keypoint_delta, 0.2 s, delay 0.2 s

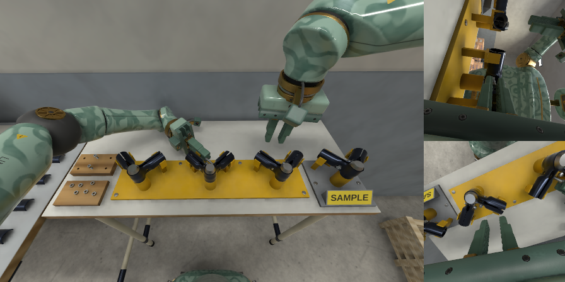R 150 287 254, 0 100 0, -99 1 14, 20. L -19 374 263, 70 -1 -72, -7 -100 -5, 9. Base. Head 0 50. Camera 449, 0 77 64, 100 0 0

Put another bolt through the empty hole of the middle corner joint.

L507499493501509501500492500 B500500500
